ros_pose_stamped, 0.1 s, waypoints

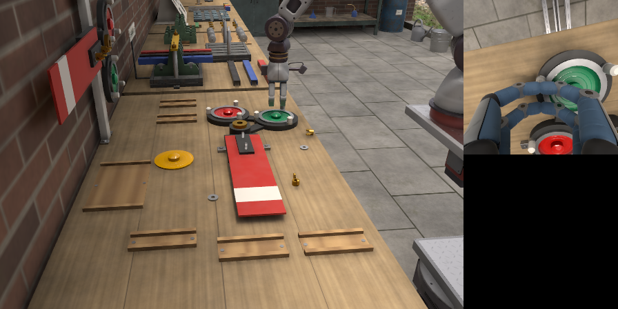R 765 -236 34, -1 0 -100, 16 99 0, 0, tips 18 -6 127, 18 5 127, -18 6 130, -18 -5 131. Base. Camera 1018 1017 522, -7 -88 -47, -100 9 -1
pose: {position: {x: 0.7653, y: -0.2358, z: 0.0344}, orientation: {x: -0.082, y: -0.997, z: -0.002, w: 0.005}}
gripper: {position: 0.0000}
thumb: {thumb_x: 0.0184, thumb_y: -0.0061, thumb_z: 0.1275}
index: {index_x: 0.0184, index_y: 0.0051, index_z: 0.1274}
middle: {middle_x: -0.0184, middle_y: 0.0058, middle_z: 0.1305}
ring: {ring_x: -0.0184, ring_y: -0.0055, ring_z: 0.1306}
base: {forward: 0.0000, left: 0.0000, turn_left: 0.000}

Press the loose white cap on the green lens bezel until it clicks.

pose: {position: {x: 0.7643, y: -0.2350, z: 0.0170}, orientation: {x: -0.082, y: -0.997, z: 0.000, w: 0.003}}
thumb: {thumb_x: 0.0184, thumb_y: 0.0134, thumb_z: 0.1136}
index: {index_x: 0.0184, index_y: -0.0227, index_z: 0.1055}
middle: {middle_x: -0.0184, middle_y: -0.0250, middle_z: 0.1016}
ring: {ring_x: -0.0184, ring_y: 0.0253, ring_z: 0.1008}
base: {forward: -0.0003, left: 0.0000, turn_left: 0.001}
